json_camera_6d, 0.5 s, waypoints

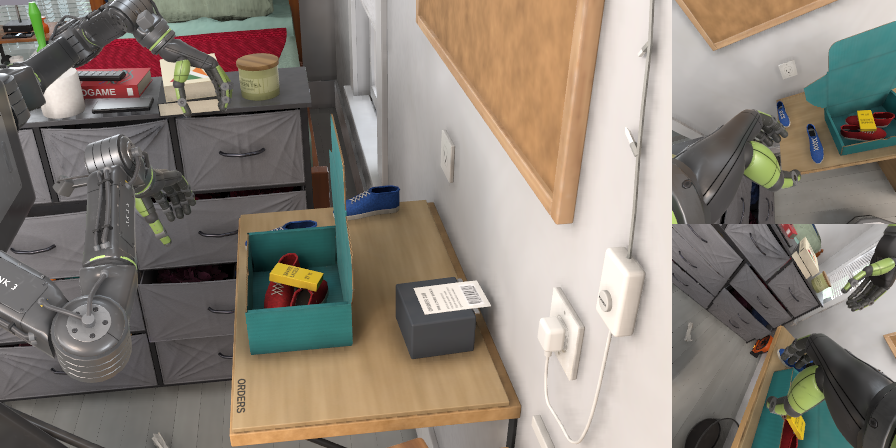R -293 3 1291, 30 79 54, -3 -56 83, 62, tips 15 8 124, 21 85 126, 4 86 125, -12 85 122, -28 88 109. L -256 -230 1436, 13 96 23, -95 19 -24, 54, tips 15 -12 125, 21 -82 126, 4 -81 125, -12 -82 121, -27 -84 109. Base. Camera 836, -4 -86 -51
{"right": {"position": [-0.293, 0.003, 1.291], "rotation": [-0.954, 0.264, 0.144, -0.029, -0.558, 0.830], "gripper": 0.062, "thumb": [0.015, 0.008, 0.124], "index": [0.021, 0.085, 0.126], "middle": [0.004, 0.086, 0.125], "ring": [-0.012, 0.085, 0.122], "little": [-0.028, 0.088, 0.109]}, "left": {"position": [-0.256, -0.230, 1.436], "rotation": [0.272, 0.187, -0.944, -0.953, 0.186, -0.238], "gripper": 0.054, "thumb": [0.015, -0.012, 0.125], "index": [0.021, -0.082, 0.126], "middle": [0.004, -0.081, 0.125], "ring": [-0.012, -0.082, 0.121], "little": [-0.027, -0.084, 0.109]}, "base": [0.000, 0.000, 0.000]}

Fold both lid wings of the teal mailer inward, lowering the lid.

{"right": {"position": [-0.278, 0.002, 1.279], "rotation": [-0.958, 0.205, 0.202, 0.049, -0.575, 0.817], "gripper": 0.052, "thumb": [0.015, 0.013, 0.124], "index": [0.021, 0.084, 0.126], "middle": [0.004, 0.085, 0.125], "ring": [-0.012, 0.080, 0.122], "little": [-0.028, 0.083, 0.109]}, "left": {"position": [-0.231, -0.223, 1.432], "rotation": [0.217, 0.196, -0.956, -0.970, 0.153, -0.189], "gripper": 0.045, "thumb": [0.015, -0.017, 0.125], "index": [0.021, -0.077, 0.126], "middle": [0.004, -0.076, 0.125], "ring": [-0.012, -0.077, 0.121], "little": [-0.027, -0.080, 0.109]}, "base": [0.000, 0.000, 0.000]}
